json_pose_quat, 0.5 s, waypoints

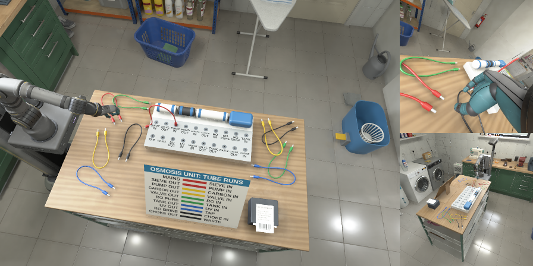R 486 68 112, -6 8 -100, 87 49 -1, 18, tips 12 18 105, 13 61 105, 5 36 62. Base. Camera 986 -508 1191, -5 45 -89, 99 14 2
{"arm": {"position": [0.486, 0.068, 0.112], "rotation": [0.045, -0.503, -0.863, -0.021], "gripper": 0.018, "thumb": [0.012, 0.018, 0.105], "index": [0.013, 0.061, 0.105], "middle": [0.005, 0.036, 0.062]}, "base": [0.000, 0.000, 0.000]}

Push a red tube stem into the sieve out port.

{"arm": {"position": [0.563, 0.076, 0.127], "rotation": [-0.049, -0.207, -0.977, 0.013], "thumb": [0.012, 0.017, 0.104]}}
